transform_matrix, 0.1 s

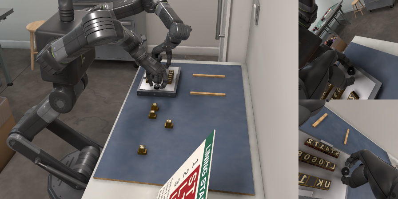R 426 -88 937, 0 0 -100, 98 -21 0, 34, tips 15 23 125, 24 71 125, 6 71 125, -10 41 63, -22 39 58. L 428 97 936, 0 -1 -100, 88 -47 0, 32, tips 15 -23 124, 24 -71 126, 6 -71 126, -10 -40 65, -22 -39 57. Base. Camera 632 -1305 1670, -16 82 -55, 99 17 -5
right matrix: 0.212 0.977 0.002 0.426 0.977 -0.212 0.001 -0.088 0.002 0.001 -1.000 0.937; gripper: 0.034; thumb: 0.015 0.023 0.125; index: 0.024 0.071 0.125; middle: 0.006 0.071 0.125; ring: -0.010 0.041 0.063; little: -0.022 0.039 0.058
left matrix: 0.475 0.880 -0.002 0.428 0.880 -0.475 -0.006 0.097 -0.006 0.001 -1.000 0.936; gripper: 0.032; thumb: 0.015 -0.023 0.124; index: 0.024 -0.071 0.126; middle: 0.006 -0.071 0.126; ring: -0.010 -0.040 0.065; little: -0.022 -0.039 0.057
base: 0.000 0.000 0.000

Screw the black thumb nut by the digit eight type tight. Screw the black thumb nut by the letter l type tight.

right matrix: -0.212 0.977 0.000 0.426 0.977 0.212 0.002 -0.089 0.002 0.000 -1.000 0.937; ring: -0.010 0.041 0.065; little: -0.021 0.039 0.059
left matrix: 0.067 0.998 0.000 0.429 0.998 -0.067 -0.006 0.097 -0.006 0.000 -1.000 0.936; gripper: 0.033; ring: -0.010 -0.040 0.066; little: -0.021 -0.039 0.059
